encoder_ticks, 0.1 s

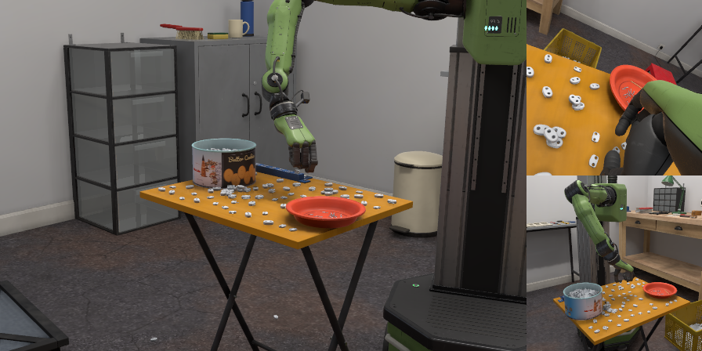R joints -58 104 94 23 69, 363 -418 61, -6 3 -100, 72 70 -2, 11, tips 17 28 106, 17 66 107, 6 43 74, -10 41 66. Torso joints 554. Base. Camera 1883 18 444, -92 -32 -24, -33 94 1
1392,3234,3120,2312,2834,11,17,28,106,17,66,107,6,43,74,-10,41,66,554,0,0,2048

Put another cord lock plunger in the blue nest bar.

1395,3236,3114,2327,2838,11,17,28,106,17,66,107,6,43,74,-10,41,66,526,0,0,2048
